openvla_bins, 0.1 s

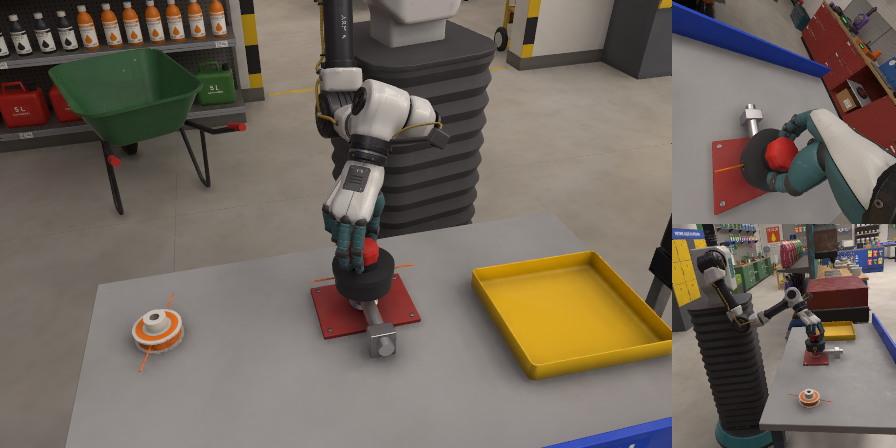R 43 43 863, 5 83 56, -44 52 -73, 53, tips 15 13 124, 23 81 125, 7 81 125, -10 40 66, -21 39 60. Base. Camera 638, -3 -83 -56

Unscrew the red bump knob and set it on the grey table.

127 129 128 129 160 152 140 128 128 128 128 128 128 128 128 128 128 128 128 128 128 128 128 128 128
